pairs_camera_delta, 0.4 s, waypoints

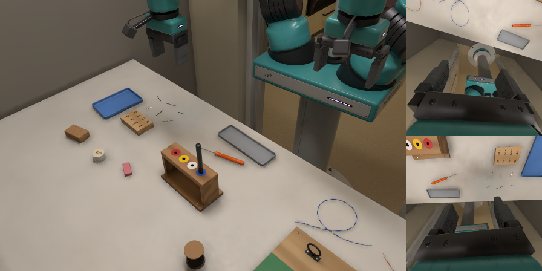R -87 -209 879, 5 77 64, -77 -38 51, 73. L 278 -128 665, 7 75 66, -74 -41 54, 94. Camera 690, -7 -75 -66

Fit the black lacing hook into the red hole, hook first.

R: position x=+51 y=+101 z=-47 rotation rx=-6.4 ry=-6.9 rz=-1.2 grip=-18 | L: position x=+0 y=+0 z=+0
